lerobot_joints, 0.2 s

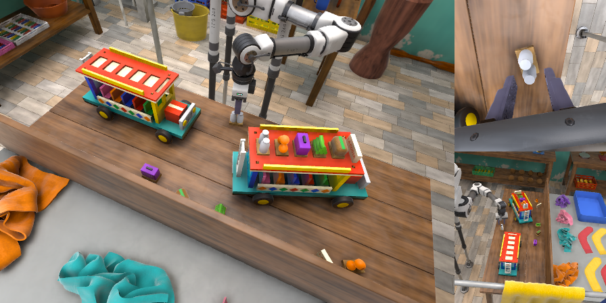R joints -84 87 88 137 90 94 27, 555 86 86, -1 0 -100, -99 -17 1, 39. Torso joints 623. Base. Camera 1186 201 721, -56 -12 -82, -30 95 6
{"j1.pos": -83.6, "j2.pos": 86.8, "j3.pos": 87.7, "j4.pos": 137.2, "j5.pos": 90.2, "j6.pos": 94.2, "j7.pos": 26.9, "grip.pos": 35, "t1.pos": 623.1, "forward.pos": 0.0, "left.pos": 0.0, "turn_left.pos": 0.0}

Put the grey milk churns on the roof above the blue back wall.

{"j1.pos": -83.8, "j2.pos": 85.9, "j3.pos": 90.2, "j4.pos": 136.9, "j5.pos": 93.1, "j6.pos": 93.0, "j7.pos": 27.0, "grip.pos": 35, "t1.pos": 623.1, "forward.pos": 0.2, "left.pos": 0.2, "turn_left.pos": 0.0}
